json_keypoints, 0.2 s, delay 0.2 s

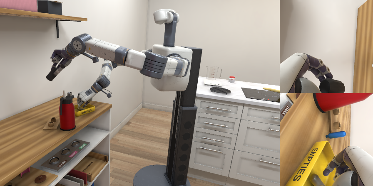R 593 -73 35, 36 -39 -85, 75 66 1, 10, tips 15 29 123, 16 65 125, 6 43 71, -10 40 63, -21 40 57. L 705 209 333, 61 -2 -79, -21 96 -18, 27, tips 16 -26 124, 25 -68 125, 6 -68 125, -10 -43 56, -22 -42 51. Base. Camera 567 1256 546, -25 -92 -29, -97 25 6
{"right": {"points": [550.3, -25.7, 136.6, 582.1, -82.6, 34.7, 604.7, -62.8, 35.2], "thumb": [15.1, 29.1, 123.3], "index": [15.7, 65.3, 124.5], "middle": [6.0, 43.1, 70.5], "ring": [-9.9, 40.4, 62.8], "little": [-21.3, 39.9, 56.8]}, "left": {"points": [631.1, 211.5, 427.9, 699.9, 232.0, 328.9, 709.5, 186.7, 337.4], "thumb": [16.1, -25.8, 123.9], "index": [24.6, -67.9, 124.9], "middle": [6.2, -68.0, 124.8], "ring": [-10.0, -42.7, 55.6], "little": [-22.0, -42.2, 50.8]}, "base": [0.0, 0.0, 0.000]}

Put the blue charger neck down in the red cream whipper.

{"right": {"points": [580.0, -38.7, 176.9, 592.7, -67.3, 59.7, 624.4, -50.8, 64.6], "thumb": [15.1, 24.6, 123.8], "index": [15.6, 69.3, 125.0], "middle": [6.1, 43.2, 74.0], "ring": [-9.9, 40.3, 66.3], "little": [-21.3, 39.5, 59.3]}, "left": {"points": [630.9, 211.3, 428.1, 701.1, 224.9, 330.4, 707.8, 193.6, 336.2], "thumb": [17.9, -40.9, 119.8], "index": [23.3, -60.1, 122.9], "middle": [5.9, -61.0, 122.3], "ring": [-10.1, -42.5, 55.7], "little": [-21.5, -41.7, 51.2]}, "base": [0.2, 0.0, 0.000]}
